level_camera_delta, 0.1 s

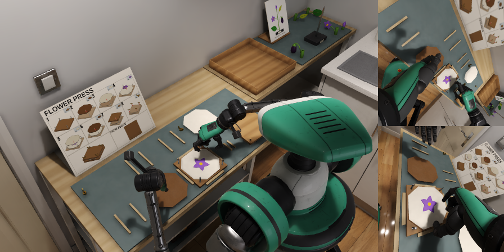R 72 1085 931, 0 100 0, -99 0 -12, 39, tips 15 10 115, 15 83 116, 6 43 74, -10 40 66, -22 39 60. L -69 960 760, 56 24 79, 46 -88 -6, 30, tips 56 -104 74, 27 -143 97, 5 -153 102, -18 -145 97, -40 -121 88. Base. Camera 1173, 0 71 70, 100 0 0

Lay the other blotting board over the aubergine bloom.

R506494516500539500501t500501500i499500500m500500500r500500500l500500500 L500500500500500500501t500500500i500500500m500501500r500500500l500497496 B500500500
